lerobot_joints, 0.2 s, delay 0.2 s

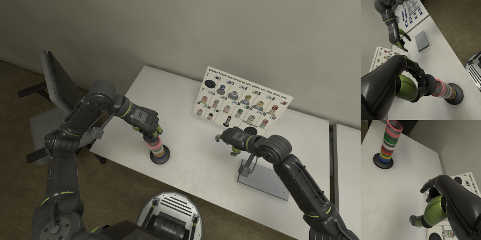R joints 69 46 -59 109 85 -72 -7, 464 -114 237, 0 0 -100, 45 90 0, 41, tips 15 8 124, 15 85 125, 6 43 74, -10 40 66, -22 39 60. L joints 60 48 -30 115 102 -97 -22, 383 172 315, 0 0 -100, -11 99 0, 14, tips 15 -31 124, 23 -60 125, 6 -60 125, -10 -43 56, -22 -41 51. Torso joints 459. Base. Camera 224 -10 877, 41 15 -90, 35 -94 0
{"right_j1.pos": 68.6, "right_j2.pos": 46.4, "right_j3.pos": -59.1, "right_j4.pos": 108.6, "right_j5.pos": 85.0, "right_j6.pos": -71.6, "right_j7.pos": -6.9, "right_grip.pos": 43, "right_thumb_x.pos": 15.3, "right_thumb_y.pos": 8.0, "right_thumb_z.pos": 124.0, "right_index_x.pos": 15.2, "right_index_y.pos": 85.4, "right_index_z.pos": 125.4, "right_middle_x.pos": 6.2, "right_middle_y.pos": 43.3, "right_middle_z.pos": 74.2, "right_ring_x.pos": -10.1, "right_ring_y.pos": 40.3, "right_ring_z.pos": 66.2, "right_little_x.pos": -21.6, "right_little_y.pos": 38.7, "right_little_z.pos": 59.9, "left_j1.pos": 59.5, "left_j2.pos": 47.8, "left_j3.pos": -29.5, "left_j4.pos": 115.2, "left_j5.pos": 102.0, "left_j6.pos": -97.2, "left_j7.pos": -21.8, "left_grip.pos": 15, "left_thumb_x.pos": 14.8, "left_thumb_y.pos": -30.6, "left_thumb_z.pos": 123.9, "left_index_x.pos": 23.4, "left_index_y.pos": -59.7, "left_index_z.pos": 125.2, "left_middle_x.pos": 5.7, "left_middle_y.pos": -60.2, "left_middle_z.pos": 124.9, "left_ring_x.pos": -10.0, "left_ring_y.pos": -42.7, "left_ring_z.pos": 55.7, "left_little_x.pos": -21.6, "left_little_y.pos": -41.4, "left_little_z.pos": 50.8, "t1.pos": 459.2, "forward.pos": 0.0, "left.pos": 0.0, "turn_left.pos": 0.0}

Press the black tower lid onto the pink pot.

{"right_j1.pos": 68.6, "right_j2.pos": 46.4, "right_j3.pos": -59.1, "right_j4.pos": 108.6, "right_j5.pos": 85.0, "right_j6.pos": -71.7, "right_j7.pos": -6.8, "right_grip.pos": 43, "right_thumb_x.pos": 15.3, "right_thumb_y.pos": 8.1, "right_thumb_z.pos": 124.0, "right_index_x.pos": 15.2, "right_index_y.pos": 85.6, "right_index_z.pos": 125.4, "right_middle_x.pos": 6.2, "right_middle_y.pos": 43.4, "right_middle_z.pos": 74.3, "right_ring_x.pos": -10.2, "right_ring_y.pos": 40.2, "right_ring_z.pos": 65.5, "right_little_x.pos": -21.3, "right_little_y.pos": 38.7, "right_little_z.pos": 59.9, "left_j1.pos": 58.5, "left_j2.pos": 48.1, "left_j3.pos": -29.5, "left_j4.pos": 115.6, "left_j5.pos": 101.5, "left_j6.pos": -96.6, "left_j7.pos": -22.3, "left_grip.pos": 0, "left_thumb_x.pos": 16.8, "left_thumb_y.pos": -53.6, "left_thumb_z.pos": 115.9, "left_index_x.pos": 21.4, "left_index_y.pos": -48.8, "left_index_z.pos": 121.3, "left_middle_x.pos": 5.5, "left_middle_y.pos": -49.2, "left_middle_z.pos": 119.9, "left_ring_x.pos": -10.0, "left_ring_y.pos": -42.6, "left_ring_z.pos": 55.8, "left_little_x.pos": -20.9, "left_little_y.pos": -40.5, "left_little_z.pos": 51.6, "t1.pos": 459.2, "forward.pos": 0.0, "left.pos": 0.1, "turn_left.pos": 0.0}
